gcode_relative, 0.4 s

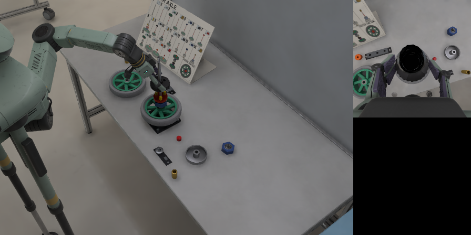R 685 -192 233, 41 -29 -86, -57 -82 0, 79. Base. Camera -209 -959 1334, 53 40 -75, 60 -80 0

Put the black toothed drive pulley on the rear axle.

G91 G1 X0.1 Y-0.3 Z-41.2 A0.0 B0.0 C0.0 S70.1
